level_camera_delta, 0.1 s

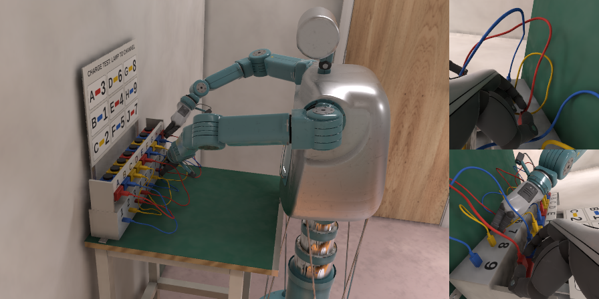R -189 701 1552, -57 82 5, -17 -5 -98, 10, tips 17 29 106, 18 64 108, 6 43 74. L -194 800 1444, -62 77 13, -19 1 -98, 1, tips 19 -35 107, 18 -59 108, 6 -43 74. Base. Camera 847, 2 43 90, 100 -5 0

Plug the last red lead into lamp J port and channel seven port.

R499501500500500500501t500500500i500500500m500500500 L499500500500500501502t493501502i499497502m500500500
